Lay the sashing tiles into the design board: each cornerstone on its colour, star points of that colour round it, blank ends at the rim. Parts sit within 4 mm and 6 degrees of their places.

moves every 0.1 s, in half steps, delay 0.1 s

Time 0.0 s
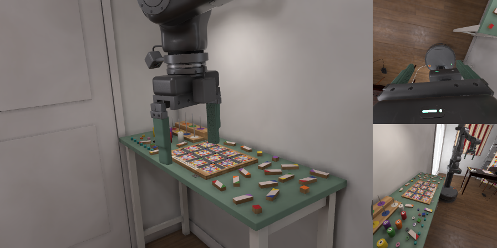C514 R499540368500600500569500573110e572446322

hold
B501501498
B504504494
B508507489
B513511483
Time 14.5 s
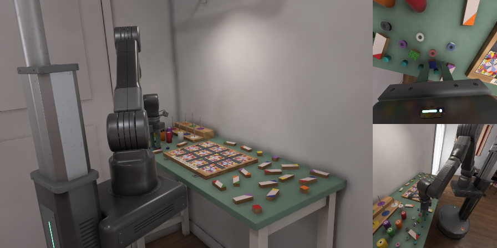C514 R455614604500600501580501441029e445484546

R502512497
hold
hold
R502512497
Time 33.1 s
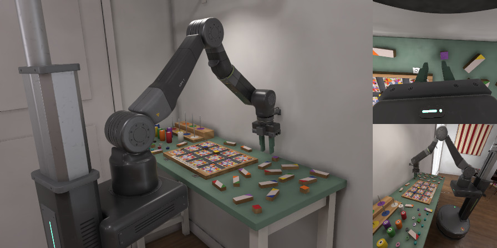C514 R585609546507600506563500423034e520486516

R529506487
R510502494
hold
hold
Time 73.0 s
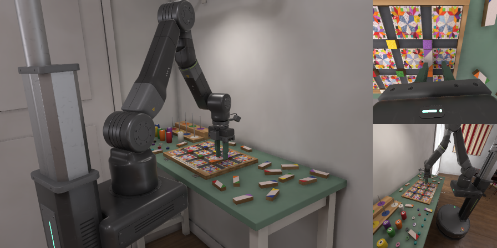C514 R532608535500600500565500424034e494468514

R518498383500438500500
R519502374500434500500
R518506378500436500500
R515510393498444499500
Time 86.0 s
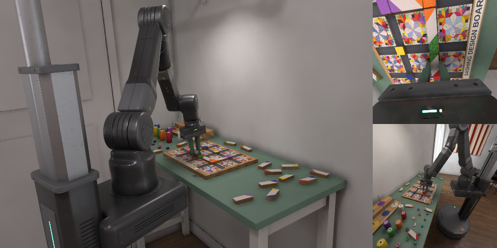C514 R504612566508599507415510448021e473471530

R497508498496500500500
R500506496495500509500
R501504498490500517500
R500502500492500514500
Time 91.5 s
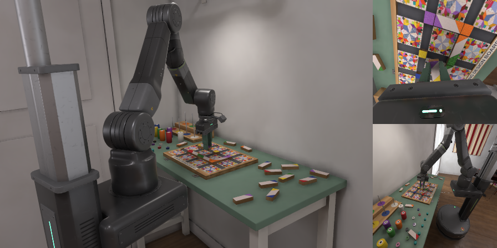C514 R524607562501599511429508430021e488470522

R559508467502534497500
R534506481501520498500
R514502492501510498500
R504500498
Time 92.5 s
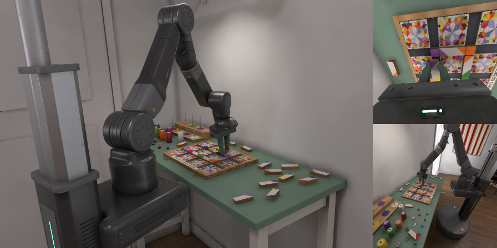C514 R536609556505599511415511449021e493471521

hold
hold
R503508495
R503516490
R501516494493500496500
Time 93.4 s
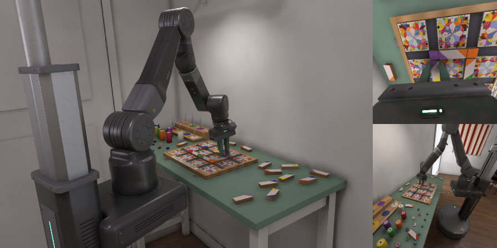C514 R536613556509599505415510449021e493474525

R501506498490500517500
R500504500492500514500
hold
hold
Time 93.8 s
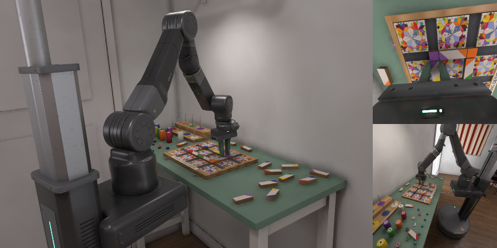C514 R536614556500600500415500448021e496477526

hold
hold
R498500499500500500513
hold
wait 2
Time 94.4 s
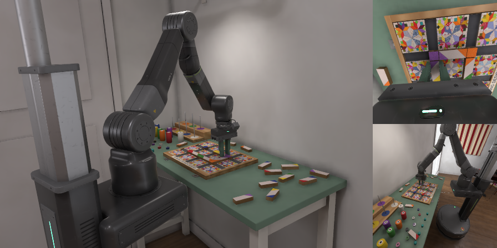C514 R536614556500600500414500448031e496477526

R501498498
hold
R500492500
R502482501
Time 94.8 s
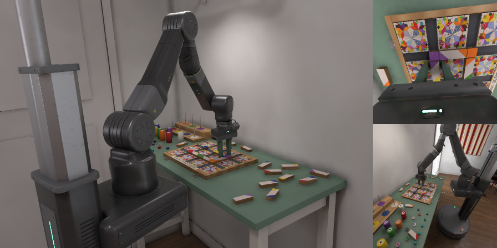C514 R536614556500600500414500448034e496477526

R511474509501502498500
R527470518503502495500
R546478532504504493500
R564490545505506491500
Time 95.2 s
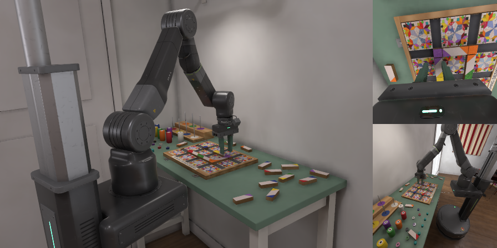C514 R540608559502600501414502449034e496476525

R578498557506506490500
R583500560507506488500
R579504556507508488500
R568508550504506489500
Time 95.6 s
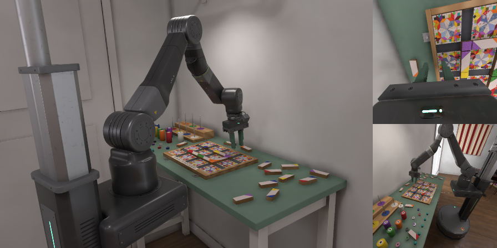C514 R559609573510599506412512455034e502484529

R552510538503504490500
R534508525504504493500
R518504513
hold
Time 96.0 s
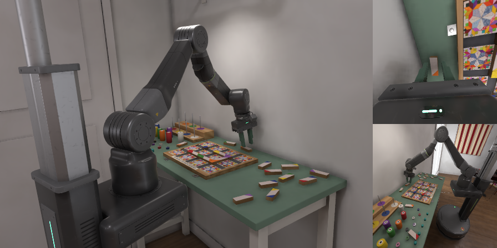C514 R567611579515599507411517457034e506489533

hold
hold
hold
R499518497
R499534497
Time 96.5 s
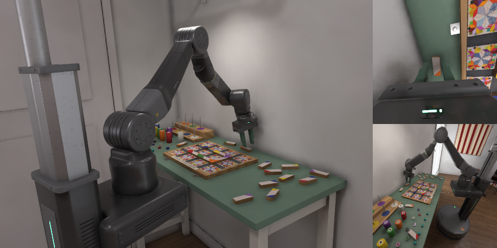C514 R567611579515599507411517457034e506490533

R498528499
R498510499500500500466
hold
hold
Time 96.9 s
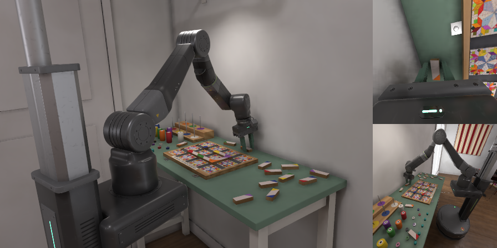C514 R567616579515599507411517457033e507492535

hold
R499498497
R493488489
R482476475500498500500
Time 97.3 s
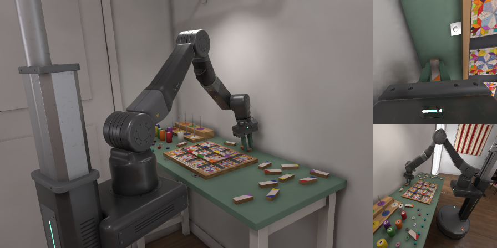C514 R567615578515599507411517457021e507491534

R466454455499498502500
R452442435498496503500
R439448415497496505500
R430466403497496505500
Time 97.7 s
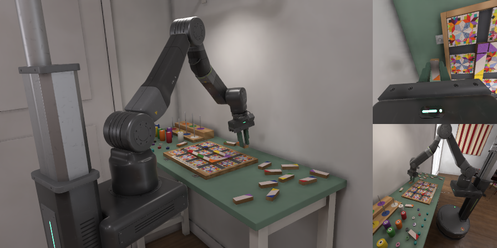C514 R558605565513599507412515455021e500478524

R424484400497494505500
R423496399497494505500
R424506397496494507500
R427512399496494507500
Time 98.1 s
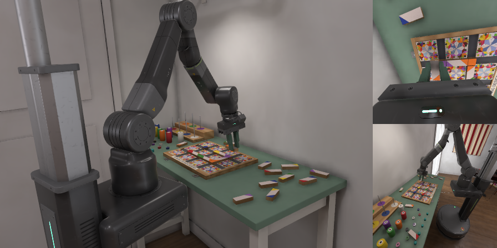C514 R542604543509599505414511451021e494467514

R434516410497496505500
R444518425498498503500
R460516449498498503500
R474510469
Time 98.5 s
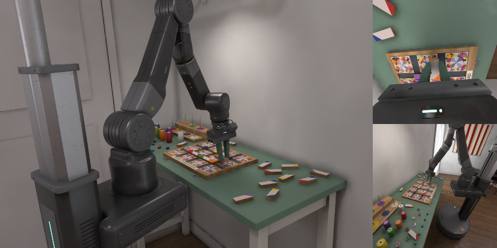C514 R530607527506600504415507448021e492464509

R489504484
hold
hold
hold
R499506502500498500500
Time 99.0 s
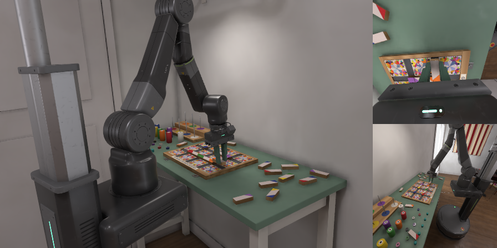C514 R529608525506600504415507448021e492464509

R499514502
R498516503
R498512503
R499510502
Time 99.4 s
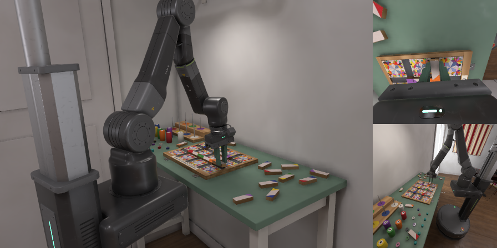C514 R529611526506600503415507448021e494466512

R500508500501500498500
R502506497504500489500
R500506496508500482500
R496504500508500486500
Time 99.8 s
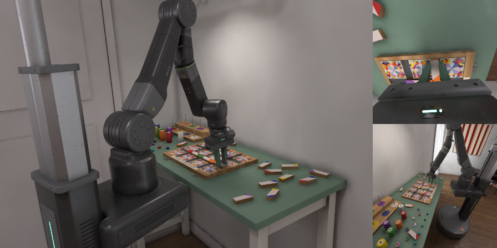C514 R529613525511599506416512448021e494467513

R497502501505500496500
hold
hold
R498502499500500500513
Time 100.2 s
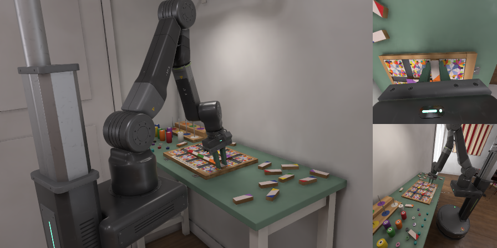C514 R529613525515599508416517448021e494467513

hold
hold
hold
hold
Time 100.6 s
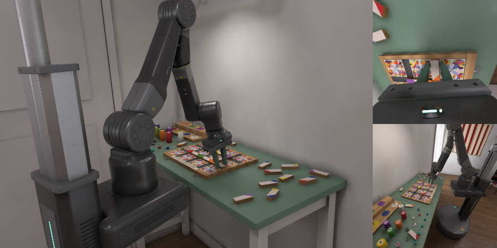C514 R529613526515599508416517448034e494467513

hold
R499498497500498500500
R501488487500492500500
R503478472499484502500
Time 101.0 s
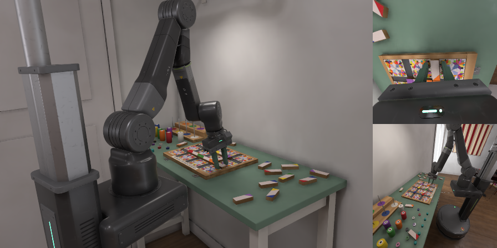C514 R529613525515599509417517447034e494466512

R504476449498470503500
R508480431497458505500
R510488416495446504500
R511496407492438505500
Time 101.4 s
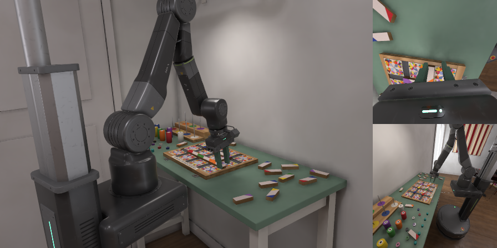C514 R531608513510599510432514428034e496462501

R513500396492434505500
R513500387491428504500
R513500383489424503500
R513502380490424501500
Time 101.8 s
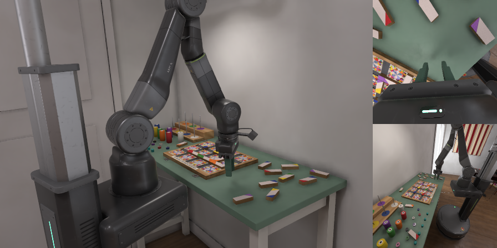C514 R534608490502600508476508403034e504462487

R512506389490428501500
R511510402489436498500
R509512426492452498500
R505510452494468499500
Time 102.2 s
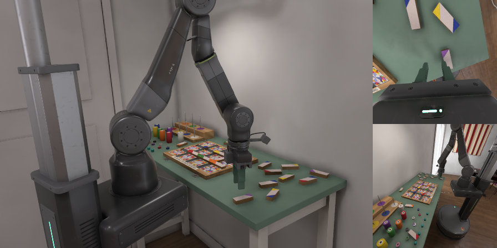C514 R537610468499600502525502403034e511463476

R504506474496482500500
R499502490
R498500499498498499500
hold
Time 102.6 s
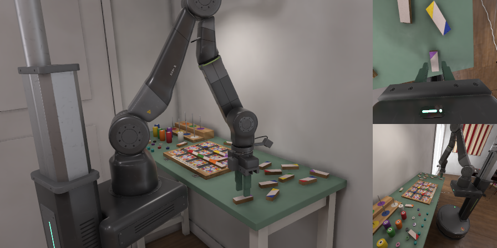C514 R538611463499600501535501406034e512464475

hold
hold
R498518499
R497536501
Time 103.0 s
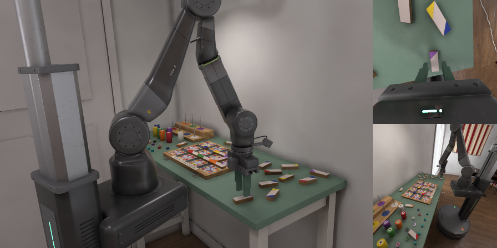C514 R538611463500600500536500407034e514465475

R499530502
R499512502500500500466
hold
hold
